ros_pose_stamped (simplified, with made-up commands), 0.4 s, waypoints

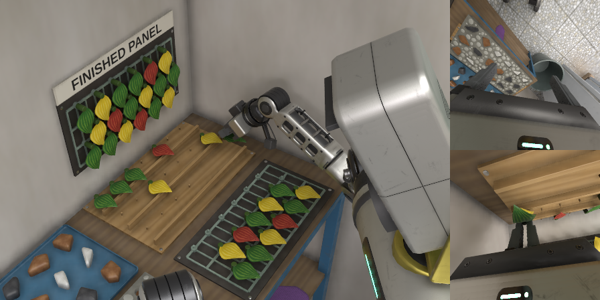R 296 -677 73, 54 -40 -74, 60 80 1, 9. L 385 123 299, 0 0 -100, 0 100 0, 110. Base. Camera 337 470 1042, -3 -74 -67, -100 4 -1
right_pose: {position: {x: 0.2956, y: -0.6769, z: 0.0735}, orientation: {x: 0.298, y: 0.884, z: -0.112, w: 0.343}}
right_gripper: {position: 0.0089}
left_pose: {position: {x: 0.3849, y: 0.1227, z: 0.2994}, orientation: {x: 0.001, y: -1.000, z: 0.000, w: 0.000}}
left_gripper: {position: 0.1100}
base: {forward: 0.0000, left: 0.0000, turn_left: 0.000}

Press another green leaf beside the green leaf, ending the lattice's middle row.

right_pose: {position: {x: 0.1822, y: -0.5872, z: 0.0677}, orientation: {x: 0.304, y: 0.884, z: -0.101, w: 0.342}}
right_gripper: {position: 0.0076}
left_pose: {position: {x: 0.3850, y: 0.1228, z: 0.2994}, orientation: {x: 0.001, y: -1.000, z: 0.000, w: 0.000}}
